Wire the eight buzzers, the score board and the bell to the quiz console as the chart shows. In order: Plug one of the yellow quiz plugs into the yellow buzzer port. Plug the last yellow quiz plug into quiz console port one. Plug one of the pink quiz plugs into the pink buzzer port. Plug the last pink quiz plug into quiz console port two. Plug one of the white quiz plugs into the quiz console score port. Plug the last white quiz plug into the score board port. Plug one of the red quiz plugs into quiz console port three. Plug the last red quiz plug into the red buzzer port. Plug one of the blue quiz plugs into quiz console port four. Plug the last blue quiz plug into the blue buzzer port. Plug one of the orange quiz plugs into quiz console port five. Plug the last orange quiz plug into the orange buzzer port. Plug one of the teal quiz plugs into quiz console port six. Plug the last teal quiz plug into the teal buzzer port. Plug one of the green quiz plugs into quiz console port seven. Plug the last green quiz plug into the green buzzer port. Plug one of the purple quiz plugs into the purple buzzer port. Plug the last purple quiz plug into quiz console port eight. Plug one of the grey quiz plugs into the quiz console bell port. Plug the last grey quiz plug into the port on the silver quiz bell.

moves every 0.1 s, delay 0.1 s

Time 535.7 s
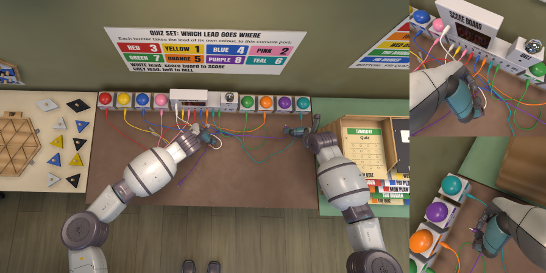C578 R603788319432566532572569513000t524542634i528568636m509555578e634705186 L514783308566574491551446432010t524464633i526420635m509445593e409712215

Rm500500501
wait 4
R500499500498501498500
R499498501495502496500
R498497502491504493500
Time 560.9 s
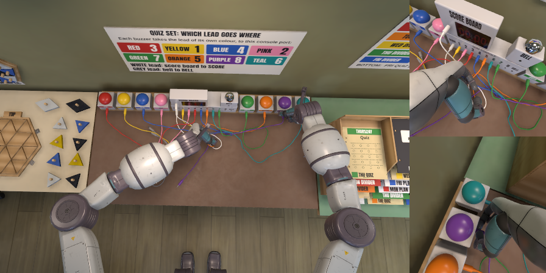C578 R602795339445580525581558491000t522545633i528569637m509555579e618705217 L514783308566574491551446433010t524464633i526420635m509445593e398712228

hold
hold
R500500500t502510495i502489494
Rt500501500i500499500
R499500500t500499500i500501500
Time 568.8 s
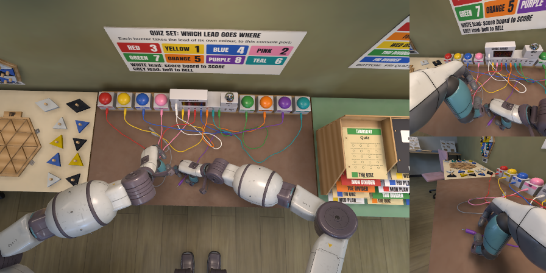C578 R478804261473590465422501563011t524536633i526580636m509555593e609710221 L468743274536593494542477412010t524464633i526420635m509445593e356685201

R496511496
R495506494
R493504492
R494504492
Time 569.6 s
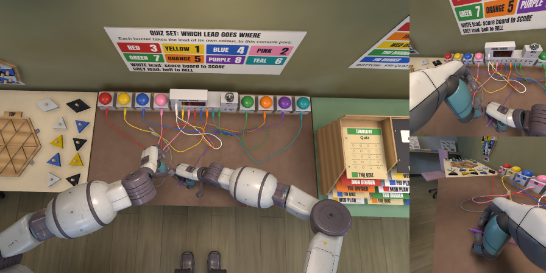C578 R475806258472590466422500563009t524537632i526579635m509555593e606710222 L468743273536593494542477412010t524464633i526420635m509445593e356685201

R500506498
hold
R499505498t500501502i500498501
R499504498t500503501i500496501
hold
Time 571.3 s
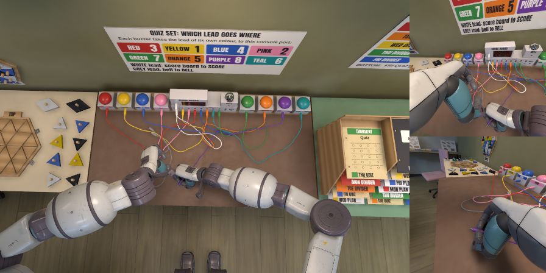C578 R475806257473590466422500563000t525543632i528568634m509554587e606710222 L468743273536593494542478412010t524464633i526420635m509445593e356685201

Rm500500496
Ri503487493m500500496
R500503500m500500496
hold
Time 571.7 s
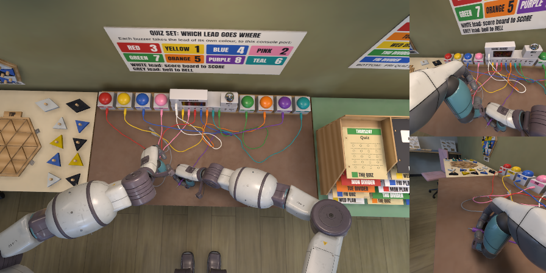C578 R475806257473590466422500563000t525543633i534568635m509554582e606710222 L468743273536593494542478412010t524464633i526420635m509445593e356685201

Rm500501497
hold
hold
R501501500t502513494i495489493m500501499
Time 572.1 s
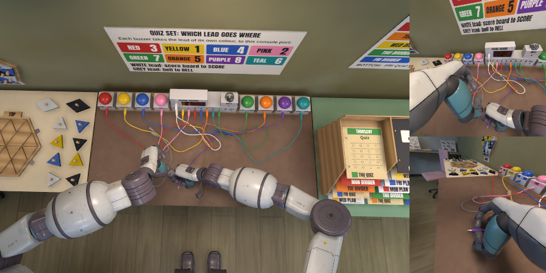C578 R475806257473590466422500563000t524543633i535568635m509555579e606710222 L468743273536593494542478412010t524464633i526420635m509445593e356685201

R501497500t503511495i495490494
R501493501i497490494
R500488501t503506497i501494497
R501483501t502503499i500497499m500500499e503488501
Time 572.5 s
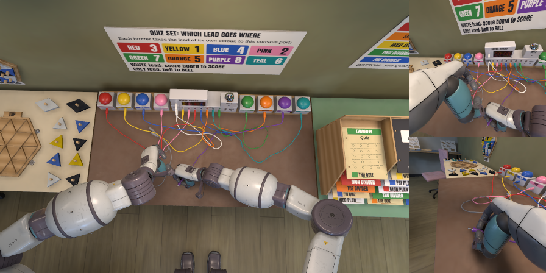C578 R475803258473590466422500563000t525544632i527569635m509556579e607708222 L468743274536593494542477412010t524464633i526420635m509445593e356685201

R502478502e505485501
R506474507e508484499
R508472511
R509475511
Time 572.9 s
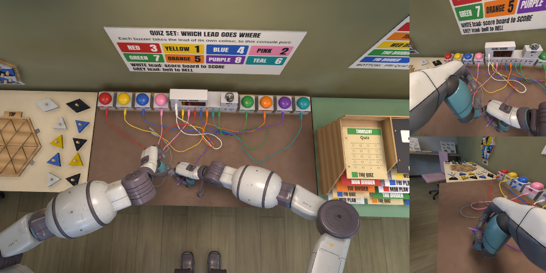C578 R477792261473590466422500563000t526543633i527569636m509556578e610702222 L468743274536593494542477412010t524464633i526420635m509445593e356685201

R507482508
R504491504m500500501
hold
hold
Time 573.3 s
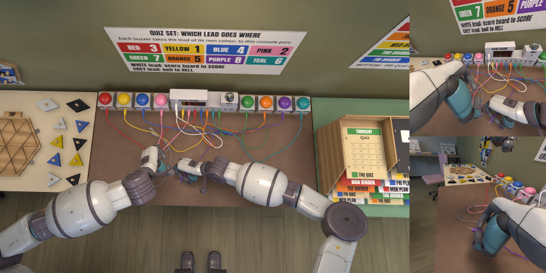C578 R479789262473590466422500563000t526543633i527569636m509556579e612701221 L468743274536593494542477412010t524464633i526420635m509445593e356685201

hold
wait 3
R500501500
hold
hold
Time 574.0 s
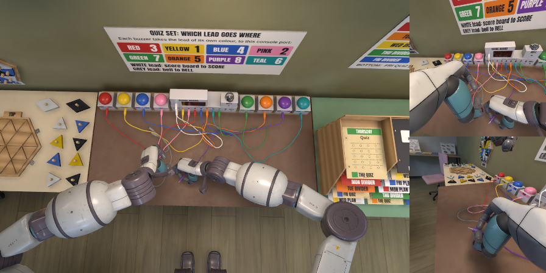C578 R479789262473590466422500563000t526543633i527569636m509556579e612701221 L468743274536593494542477412010t524464633i526420635m509445593e356685201

hold
Rt500504498
Rt500507497i501493496m500500501
Rt501508496i502492495
Rt501510496i502491495
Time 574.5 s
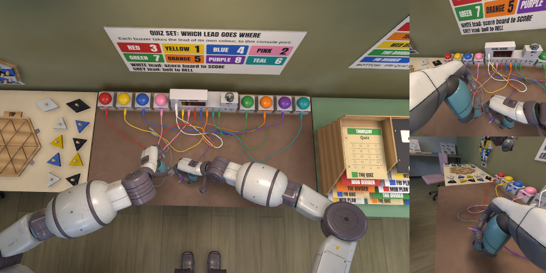C578 R479789262473590466422500563000t526543633i528569635m509556579e612701221 L468743274536593494542477412010t524464633i526420635m509445593e356685201

Rm500500499
hold
hold
R505500500500504500500 L497510507497500499500
R510499501500509500500 L495522514492500498500
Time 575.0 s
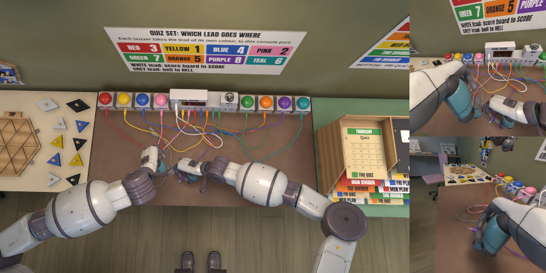C578 R479789262473590466422500563000t526544633i528569636m509556579e612700221 L468743274536593493542477412010t524464633i526420635m509445593e356685201

R515499504500512500500e512482496 L491536523487501498500
R517498505500514500500t501510495i502489494e513484494 L489545529484501497500e512513512
R518499504500515500500i502490495 L487550533483501497500
R517498503500515500500t501511495i502488494 L487550533483501496500
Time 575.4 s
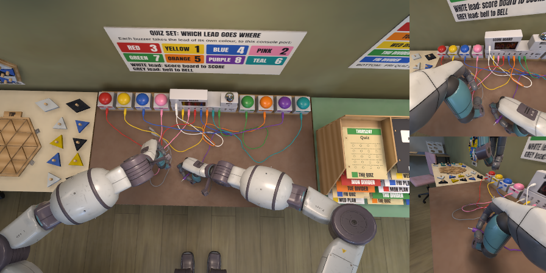C578 R485788264467590471435500576000t526544633i528569636m509556578e618695218 L464758283539589476540459418010t524464633i526420635m509445593e361691206

R517499503500515500500t501513493i502486492 L488551531483502496500
R517498503501515500500t501515492i502485490 L489548529484502496500e527522521
R517499503501515500500t502518491i502483489 L491538524488501497500
R517499503500515500500t502519489i502481487 L493526517492501498500
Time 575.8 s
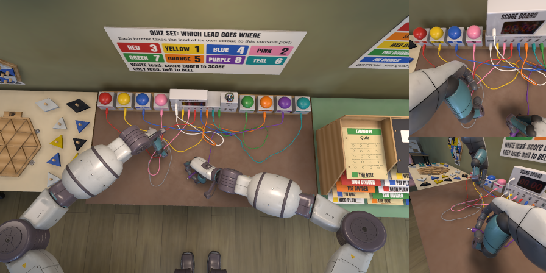C578 R492788266461590480454500589000t525544633i527568636m509556578e626703211 L460779295544577453535437430010t524464633i526420635m509445593e371700214

R517498503500515500500t503520489 L496514508496500499500
R516498502500515500500e513515484
R517498502501515499500e511513485
R516498502501515500500e510513486
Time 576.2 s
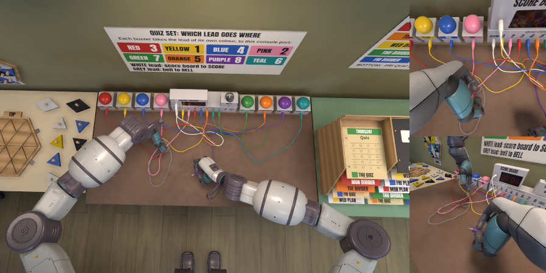C578 R499786267458590488474500596000t525544633i528568636m509556578e632709205 L459782297544574450534434433010t524464633i526420635m509445593e374702216

R517499503500515500500
R516500503500515500500
R516498504501515499500
R515498502501515499500
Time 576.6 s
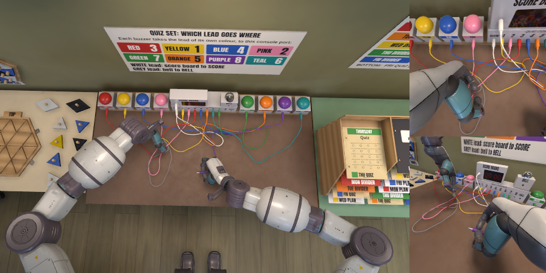C578 R505786269456590496492500600000t525544633i528568636m509556578e635714199 L459783297544574450534434433010t524464633i526420635m509445593e374702216

R515499502500515500500
R515499503500515500500e502506495
R516499506500515499500
R514498507500515499500
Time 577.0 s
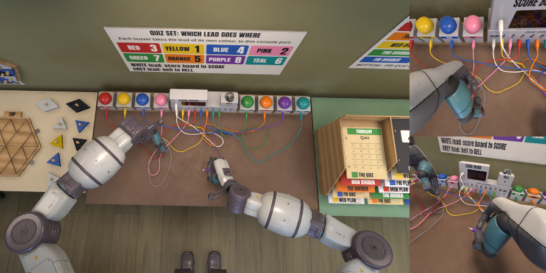C578 R511785271456590506513500599000t525544633i528568636m509556578e637717197 L459783297544574450534434433010t524464633i526420635m509445593e374702216

R513499508500515499500
R512499509500515499500
R512499511500515500500
R512499511500515500500e494504505
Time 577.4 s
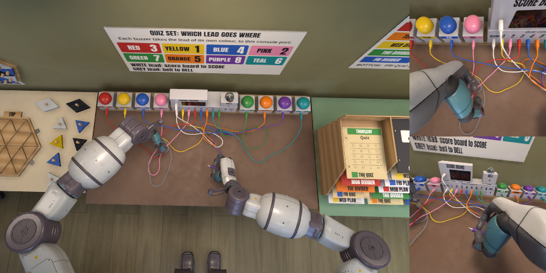C578 R518784275459590516536500593000t525544633i528568636m509556578e636720197 L459783297544574450534434433010t524464633i526420635m509445593e374702216

R512500511500515499500e493503507
R511498512501515499500e491503507
R511499512500515499500e490505507
R512498512500515499500e490505507
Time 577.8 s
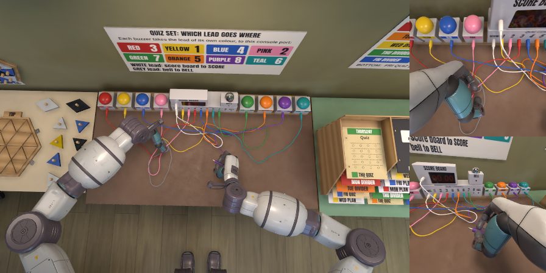C578 R523784281463590524555500583000t525544633i528568636m509556578e633721199 L459782297544574450534435432010t524464633i526420635m509445593e374701216

R512499512500515499500e490506508
R511499512500515499500e489505509
R511499513500515499500e488504509
R511498512500515499500e488504509
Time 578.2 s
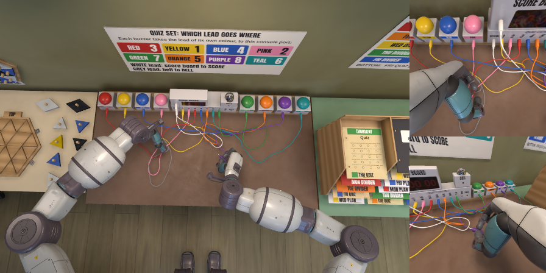C578 R527784285468590530569501572000t525544633i528568636m509556578e629723202 L459783297544574450534434433010t524464633i526420635m509445593e374702216

R511498512501515499500e488505509
R511500512500515499500e487506509
R510499513500515500500e486505509
R510499514499515501500e487504509
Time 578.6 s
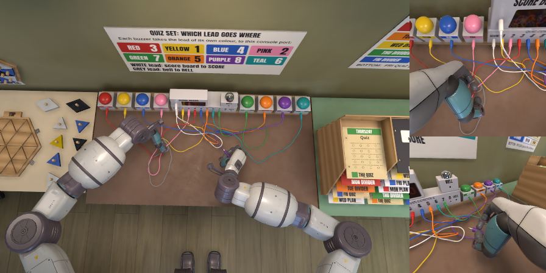C578 R532783291475590536583500556000t525544633i528568636m509556578e624725205 L459783297544574450534434433010t524464633i526420635m509445593e374702216

R509502516498515504500e487505509
R506503521497514507500t502517491i503484489e487506508
R503503525495513511500t501513494i502487492m500501498e488505506
R500505525494511514500t501511495i502489493m500500499e489506505
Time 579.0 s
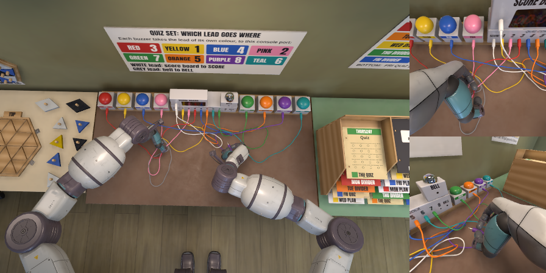C578 R535784298476589538592509538000t525544633i528568636m509556578e619727208 L459782297544574450534435433010t524464633i526420635m509445593e374702216

R499506525495510516500t501513493i503487492
R498506525496509517500t501515492i503485491
R497505524496509517500t502517491i503483489m500500501
R497505522496509518500t502519489i503482487
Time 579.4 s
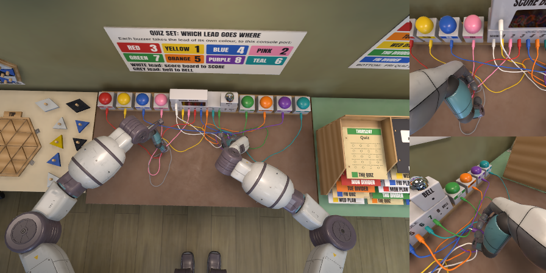C578 R534786310459584535591535522000t525544633i529568636m509556578e615731209 L459783297544574450534435433010t524464633i526420635m509445593e374702216

R496505519497508518500t503520489i503481487e496508498
R496505517498508518500e498508497
R496503515499509518500e499509495
R496503513499509519500
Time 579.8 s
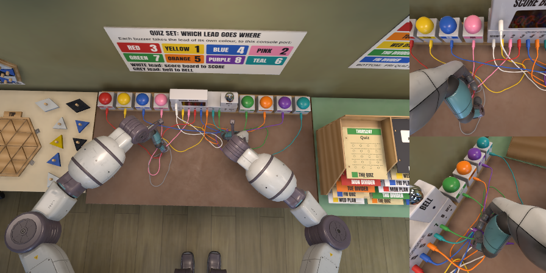C578 R532787316445575537583555511000t525544633i527568636m509556578e614735208 L459783297544574450534434433010t524464633i526420635m509445593e374702216

R496503513499509518500
R497505515500508517500
R497507521501506514500
R499510526501505511500
